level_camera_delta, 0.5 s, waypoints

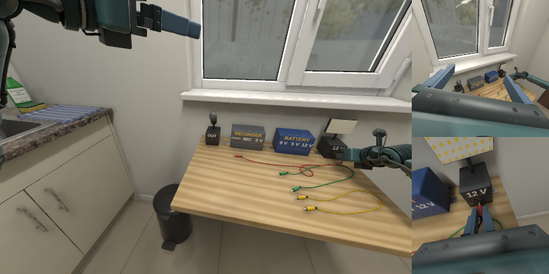R 576 377 485, 16 61 77, 98 1 -21, 11. L -62 -43 325, 69 11 71, 69 18 -70, 110. Base. Camera 425, 0 50 87, 100 0 0

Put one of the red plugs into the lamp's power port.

R502500512500500500489 L500500499 B500500500
